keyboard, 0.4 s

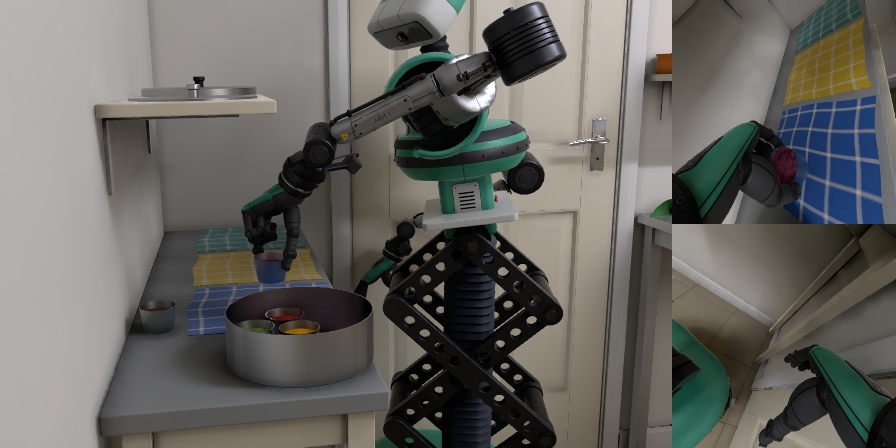R 109 607 1782, 17 99 1, -99 17 -2, 96, tips 15 -12 123, 21 106 124, 4 106 125, -13 107 122, -28 104 102. L -111 297 1128, -9 99 -11, 75 0 -67, 33, tips 15 -14 124, 15 -79 126, 6 -45 63, -11 -42 56, -22 -42 51. Base. Camera 1211, 0 21 98, 100 2 0

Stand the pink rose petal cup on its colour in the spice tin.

L> d28 r25 s43 q1 x15
